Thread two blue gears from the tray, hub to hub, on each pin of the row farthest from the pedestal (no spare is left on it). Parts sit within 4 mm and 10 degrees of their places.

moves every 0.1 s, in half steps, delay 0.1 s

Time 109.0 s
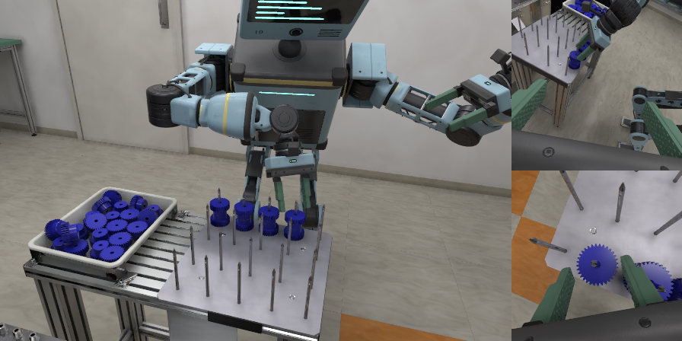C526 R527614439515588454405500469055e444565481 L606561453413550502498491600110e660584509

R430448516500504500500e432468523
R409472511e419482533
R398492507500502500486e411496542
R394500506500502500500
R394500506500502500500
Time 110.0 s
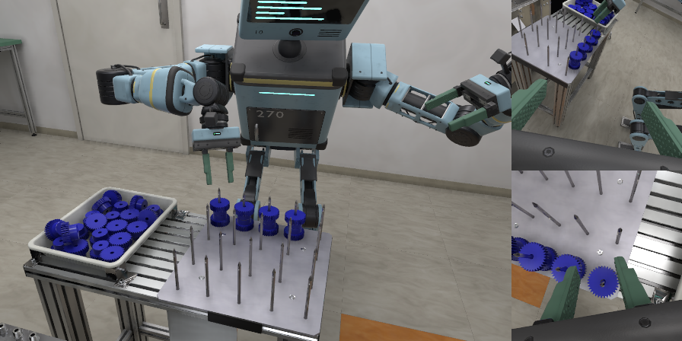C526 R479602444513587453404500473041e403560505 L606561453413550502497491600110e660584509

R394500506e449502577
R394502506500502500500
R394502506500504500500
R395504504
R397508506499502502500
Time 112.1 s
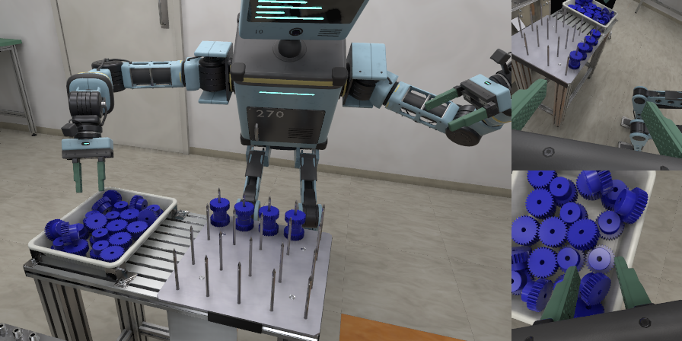C526 R400613448510586451402500480041e382564551 L606561453413550502498491600110e660584509

R502552483
R502550486e502502483
R502540491
R501526493
R501524496
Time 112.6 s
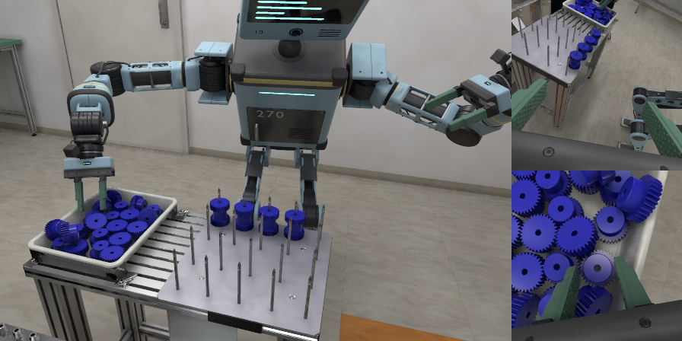C526 R401625445510586450402500480041e383565547 L606561453413550502498491600110e660584509

R501514496
R501506498
hold
hold
R500500500500500500460
hold
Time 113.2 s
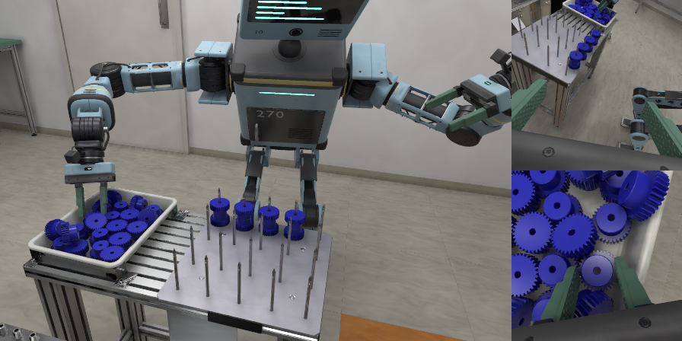C526 R401628444510586450402500480041e383566546 L606561453413550502498491600110e660584509

hold
hold
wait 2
R493484496
R490466494
R508448491500502500500
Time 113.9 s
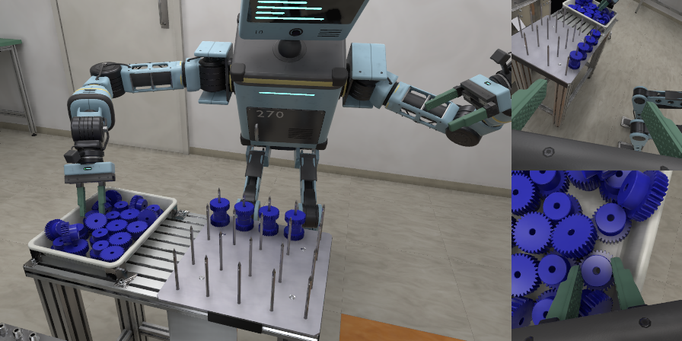C526 R401627444510586450402500480034e383566546 L606561453413550502498491600110e660584509

R533438489500504500500
R565440490500504500500
R587448491500506500500
R594452492500506500500
R596452491500504500500
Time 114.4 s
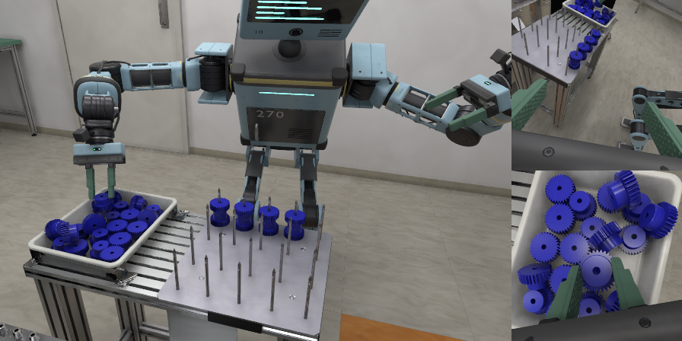C526 R413612441509586450401500484034e384564542 L606561453413550502498491600110e660584509

R597454492500506500500e515484449
R599458493500506500500e519478445
R599464493500506500500e524482439
R602474493
R606482491500504500500
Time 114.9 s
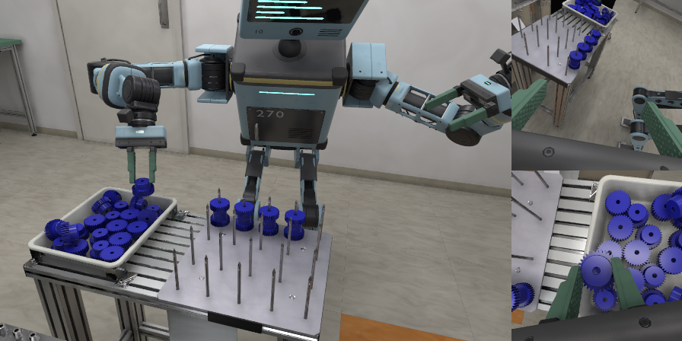C526 R439600440506586449401500489034e389560528 L606561453413550502498491600110e660584509

R607488493500506500500
R607494493500506500500
R607500493500506500500e560490422
R607502493500506500500e566488425
R606500491498504499500e572488430
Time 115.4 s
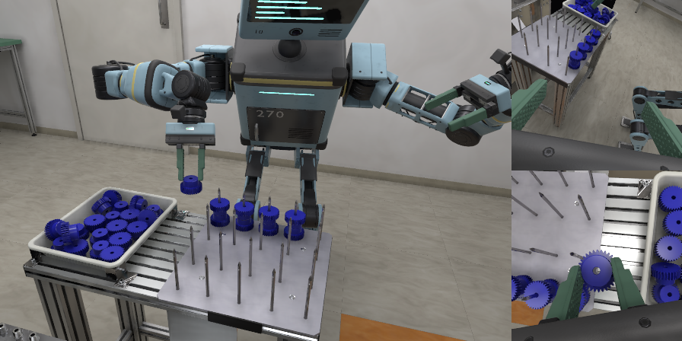C526 R469598438503586450400500494034e402558507 L606561453413550502498491600110e660584509

R606500491498504499500
R606500494500506500500
R606502494500506500500
R607500493500506500500
R607500493500504500500e600490455
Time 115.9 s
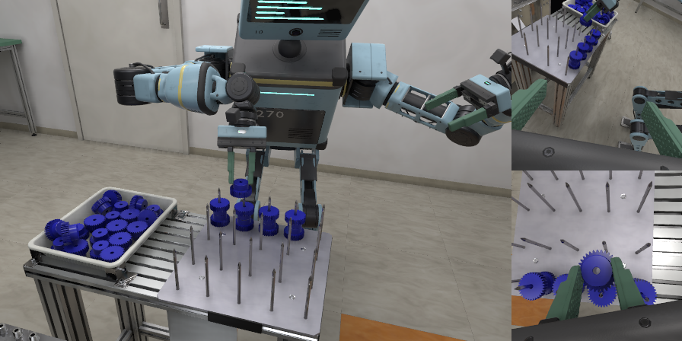C526 R498598436501586450400501500034e425556489 L606561453413550502498491600110e660584509

R607500493498504499500e601490463
R606500494498506499500e603494470
R604502493498506499500
R602500493498504499500
R592500495500504500500
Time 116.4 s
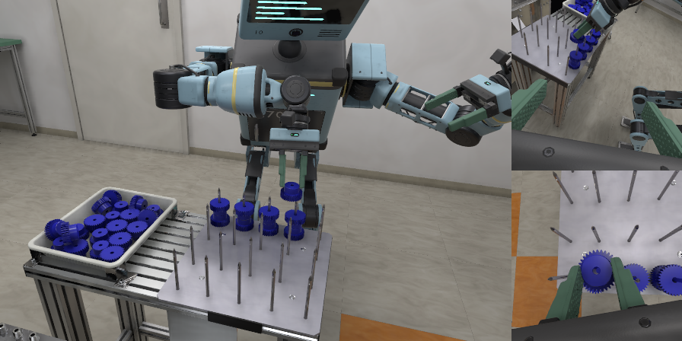C526 R527598434498586450400501505034e453555479 L606561453413550502498491600110e660584509

R569500497
R545500497498502499500
R521500497
hold
hold
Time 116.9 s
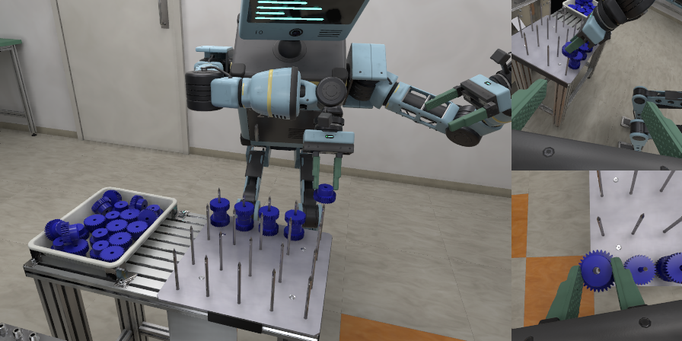C526 R544598433497586450400501508033e470555478 L606561453413550502498491600110e660584509

R500510500
R502520501503500500500
R502524501
R500524500
R500530500
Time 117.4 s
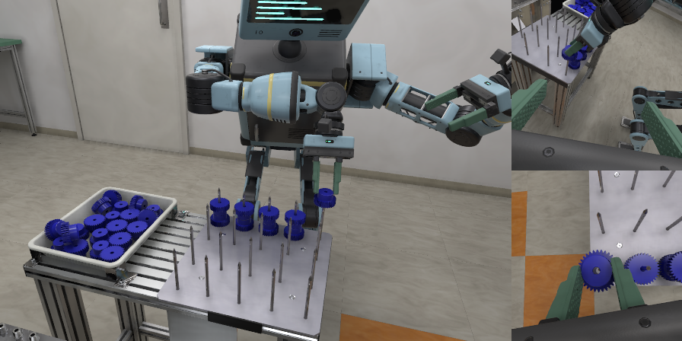C526 R544602433498587451400502508033e470557478 L606561453413550502498491600110e660584509

R500542500
R502558501
R502570501
R502574501
R500568503e504530501
